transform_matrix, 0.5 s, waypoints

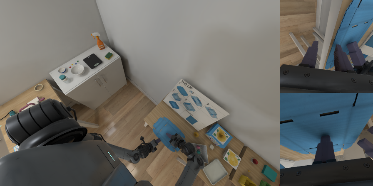R 376 -142 20, 2 58 -82, -100 2 -1, 0. L 270 -113 8, 64 -28 -72, 75 -1 66, 40. Base. Camera 202 42 936, 29 28 -92, 71 -71 0
right matrix: -0.009 -1.000 0.021 0.376 -0.817 0.020 0.576 -0.142 -0.576 -0.012 -0.817 0.020; gripper: 0.000
left matrix: 0.193 0.748 0.635 0.270 0.960 -0.012 -0.278 -0.113 -0.201 0.664 -0.720 0.008; gripper: 0.040
base: 0.000 0.000 0.000

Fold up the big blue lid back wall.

right matrix: -0.021 -1.000 0.018 0.381 -0.819 0.028 0.573 -0.141 -0.574 -0.003 -0.819 0.019
left matrix: 0.202 0.747 0.633 0.268 0.959 -0.018 -0.284 -0.113 -0.201 0.664 -0.720 0.009
